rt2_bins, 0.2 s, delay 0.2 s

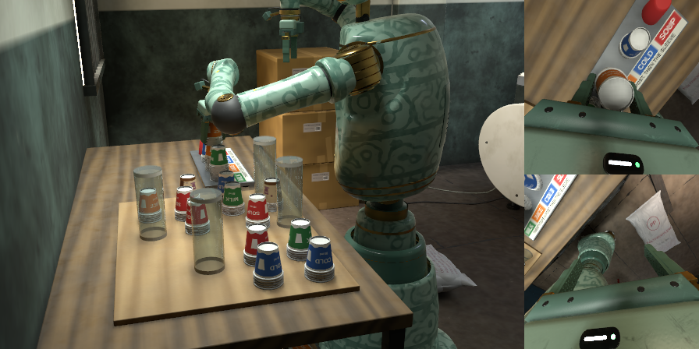R 350 -264 327, 0 0 -100, 0 -100 0, 110. L 517 62 123, 26 -22 -94, -64 -77 0, 55. Base. Camera -35 1534 519, 25 -92 -31, -97 -26 -2

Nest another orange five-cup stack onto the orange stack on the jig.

0 128 128 128 128 128 128 0 127 128 124 128 128 128 96 128 128 128
